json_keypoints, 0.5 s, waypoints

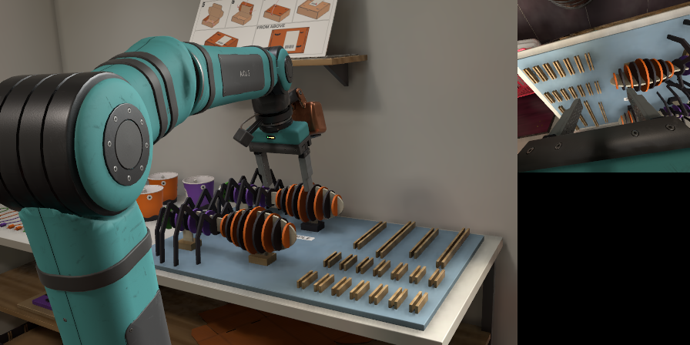R 535 116 216, 27 1 -96, -3 100 0, 80. Camera -346 -433 475, 80 56 -22, 56 -83 -6
{"arm": {"points": [502.6, 114.5, 331.8, 535.9, 65.6, 216.0, 533.2, 165.6, 216.2]}}

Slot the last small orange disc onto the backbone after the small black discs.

{"arm": {"points": [494.1, 107.1, 345.5, 527.1, 58.0, 229.8, 524.5, 157.9, 229.7]}}
